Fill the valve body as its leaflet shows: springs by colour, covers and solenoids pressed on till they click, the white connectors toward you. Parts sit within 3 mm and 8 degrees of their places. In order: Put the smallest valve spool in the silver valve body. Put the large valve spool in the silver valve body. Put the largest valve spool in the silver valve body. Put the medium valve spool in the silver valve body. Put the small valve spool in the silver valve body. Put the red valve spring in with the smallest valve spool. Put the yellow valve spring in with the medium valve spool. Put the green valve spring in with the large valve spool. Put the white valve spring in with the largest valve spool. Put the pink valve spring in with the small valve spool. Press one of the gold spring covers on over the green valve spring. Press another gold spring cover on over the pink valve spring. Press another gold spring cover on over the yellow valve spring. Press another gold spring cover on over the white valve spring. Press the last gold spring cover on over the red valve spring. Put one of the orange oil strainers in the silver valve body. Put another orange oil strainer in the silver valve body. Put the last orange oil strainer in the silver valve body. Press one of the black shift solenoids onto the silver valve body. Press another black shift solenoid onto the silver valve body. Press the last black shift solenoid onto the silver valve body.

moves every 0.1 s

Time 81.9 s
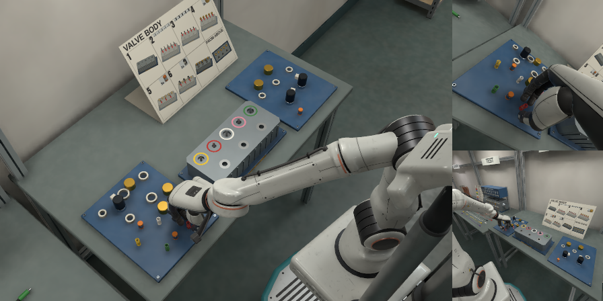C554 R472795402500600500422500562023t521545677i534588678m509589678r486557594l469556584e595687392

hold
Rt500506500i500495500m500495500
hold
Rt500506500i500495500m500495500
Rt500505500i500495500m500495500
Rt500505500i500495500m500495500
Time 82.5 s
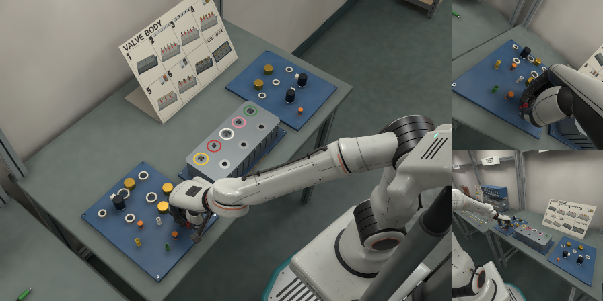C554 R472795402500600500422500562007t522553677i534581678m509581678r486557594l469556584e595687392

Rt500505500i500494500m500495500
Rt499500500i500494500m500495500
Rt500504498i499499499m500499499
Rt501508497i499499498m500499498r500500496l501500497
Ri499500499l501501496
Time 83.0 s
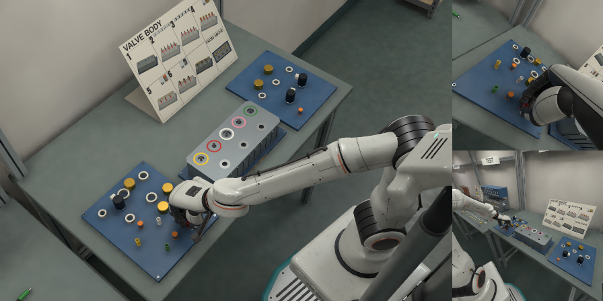C554 R472795402500600500422500562003t522555676i534579678m509579678r486557591l470556583e595687392

R501496500i499497499r500500496
R501491500t500505499m499497499r500500496l501501496
R501487500r500500496
R501485501r500501496l500501497
R501484501m500498499r500501496l500501497
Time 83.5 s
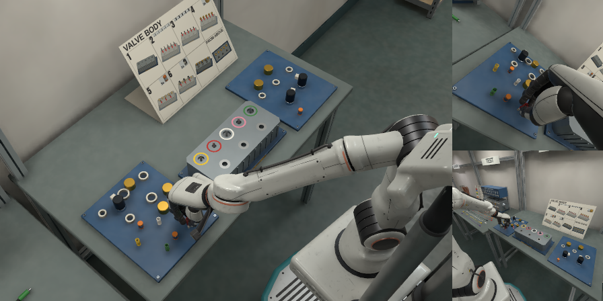C554 R472789403499600500422499562002t521555677i533579678m508579677r486558585l470558577e597687392

R501483501
R501488500r499501497l500501498
R500494500
Rr499502499l500500499
hold
hold
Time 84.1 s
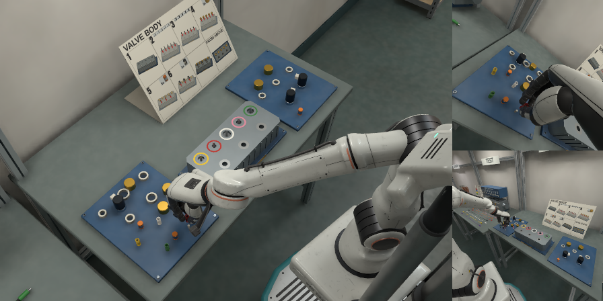C554 R472785402500600500422500563002t521555677i533579678m509579677r485560582l469559574e598687392

R504491510
R508484521
R512481534500500501500
R514483542
R516484548
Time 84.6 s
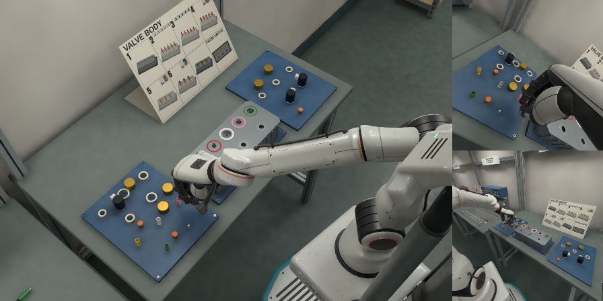C554 R476778416499600500422499562002t521555677i533579678m509579677r485560582l469558574e605687392

R516486549501501501500
R516487549502501501500
R516487549
R516486550
R516488548501500501500
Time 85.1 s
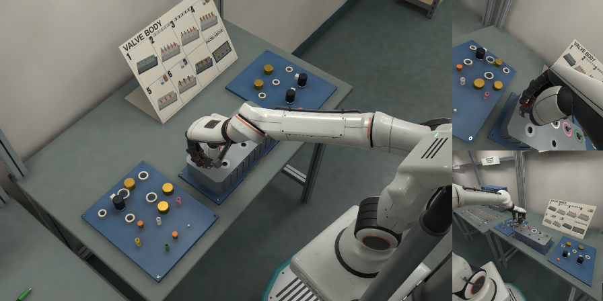C554 R484771443498600500422498563002t521555677i533579678m509579677r485560582l469558574e609687389

R516491547
R514494542502501500500
R511501532502501500500
R507507520
R504506509
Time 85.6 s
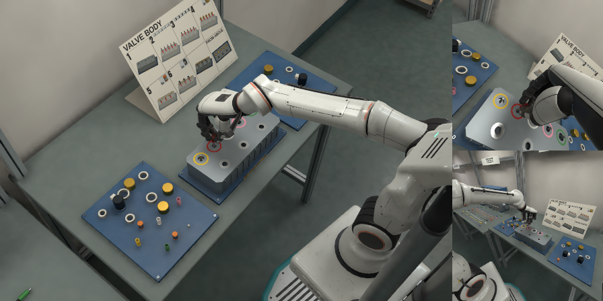C554 R490770462497600501422497563002t521555677i533579678m509579677r485560582l469558574e605687389

hold
hold
hold
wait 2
R501500499
hold
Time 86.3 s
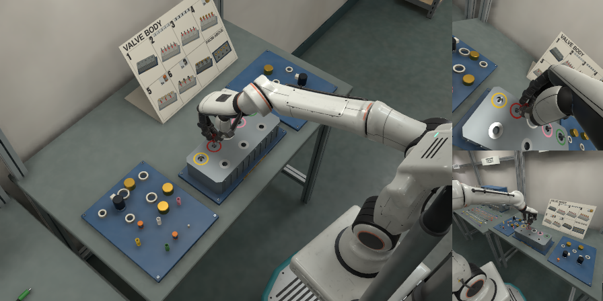C554 R490771463497600502422497563002t521555677i533579678m509579677r485560582l469558574e606687389

hold
R500500500
hold
hold
R501500499
R501501499501499500500
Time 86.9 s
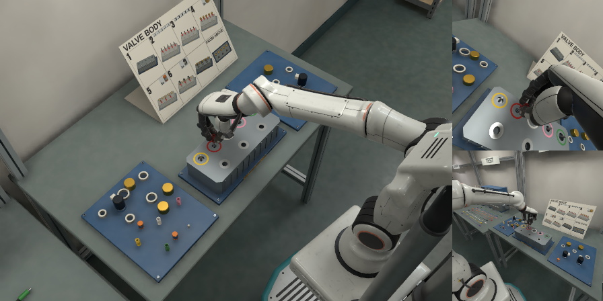C554 R490771462497600502422497563002t521555677i533579678m509579677r485560582l469558574e605687389

R501502500
R501503500
R501504500
R501504500
hold
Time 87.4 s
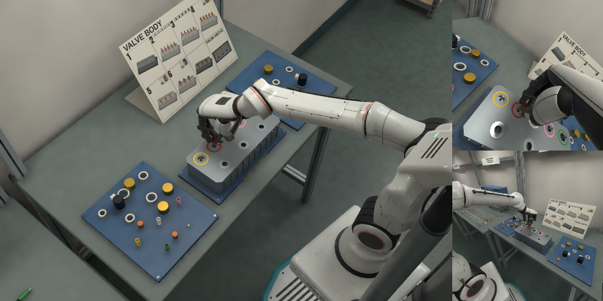C554 R490773462497600503422496562002t521555677i533579678m509579677r485560582l469558574e605687390

hold
hold
R501504500
R501509500
R500512500
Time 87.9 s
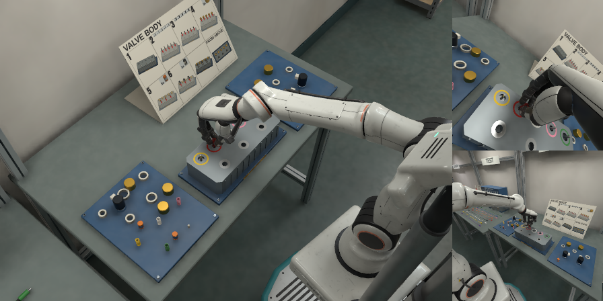C554 R490776462497600503422496562002t521555677i533579678m509579677r485560582l469558574e605687390

R500510500
R501507500
R501504500
hold
hold
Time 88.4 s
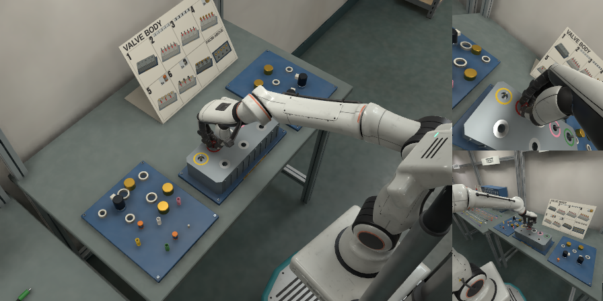C554 R490779462497600503422496562002t521555677i533579678m509579677r485560582l469558574e604687390

hold
Rt500502499i500498499m500499500
Rt500501500i500499500m500499500
Rt500499500i500501500m500501500
Rt500498500i500502500m500502500
Rt500498500i500503500m500503500
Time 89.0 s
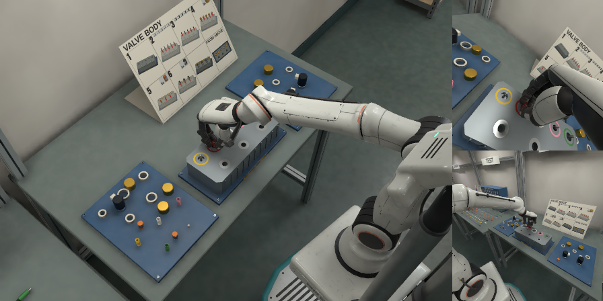C554 R490779462497600503422496562005t521554677i534580678m509580678r485560582l469558574e604687390

Rt500497500i500503500m500503500
Rt500492500i500508500m500508500r500498503l501498503
Ri500506500m500506500r501496505l501497504
Rr500498509l500499503
Rt500498500r500500507l500500502
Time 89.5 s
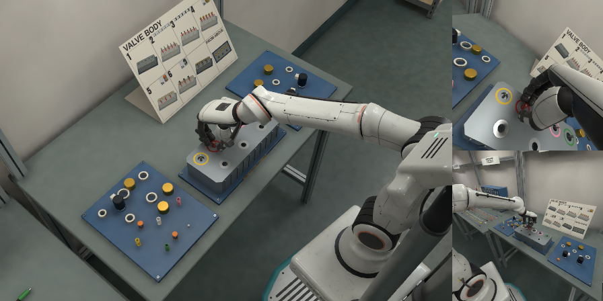C554 R490779462497600503422496562021t521545677i534588678m509588678r486556588l469556578e604687390

Rr500501505l501500502
Rr500500503l501500502
R501494499r500500502l501500502
R500484498l500500502
R494479491l500500502
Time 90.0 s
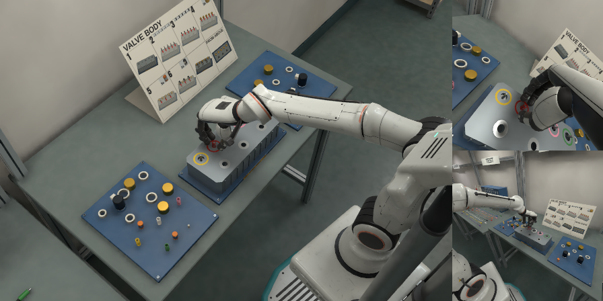C554 R490776462497600503422496562022t521545677i534588678m509588678r486557594l470556581e605687390

R484481478l500500503
R475490466
R471498460
R470504458l501499501
R469507457499500500500
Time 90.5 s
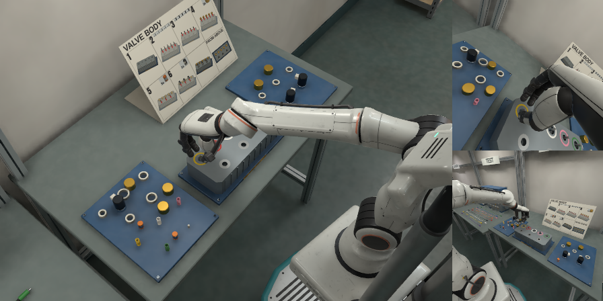C554 R477772444498600504422496562022t521545677i534588678m509588678r486557594l469556584e602687392

R470508459
R470509458498500500500
R471508459
R471508459
R471508459499499500500
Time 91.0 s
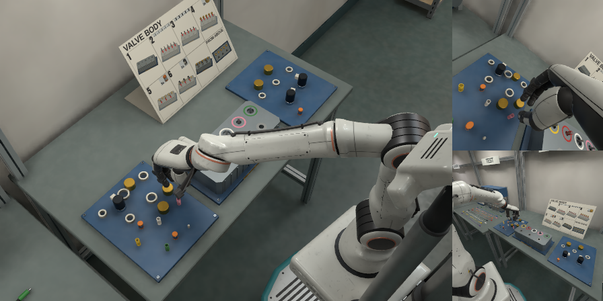C554 R460777421498600502422497563022t521545677i534588678m509588678r486557594l470555585e590688393

R470508459
R470508458498500500500
R471508458498500500500
R472509461
R474511464
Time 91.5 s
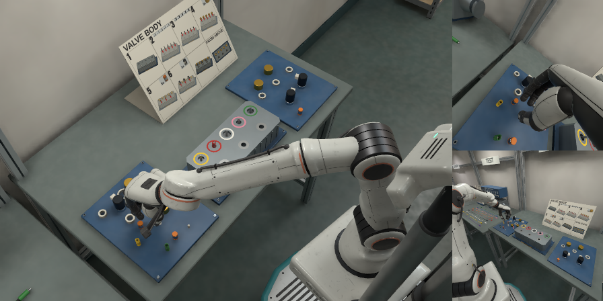C554 R444782398500600501422499563022t521545677i534588678m509588678r486557594l470555585e573692389

R479513471
R487514481
R494511490
hold
hold
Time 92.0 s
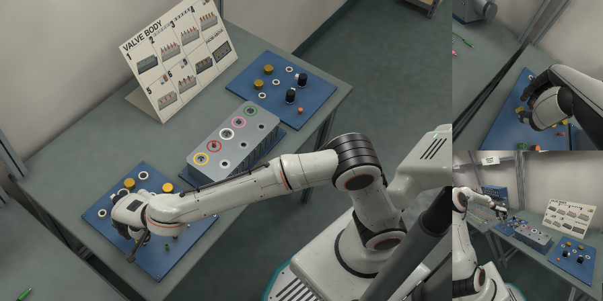C554 R437788388500600501422499563022t521545677i534588678m509588678r486557594l470555585e564695386

R501499501499500500500
hold
hold
R501504501
R501509501
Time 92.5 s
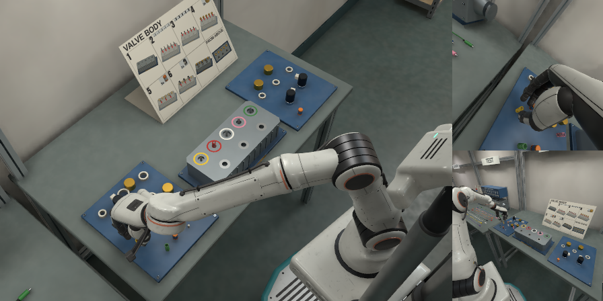C554 R437789389500600500422500563022t521545677i534588678m509588678r486557594l470555585e564695386

R501512501
R501512500
R502509500
R501506500
hold
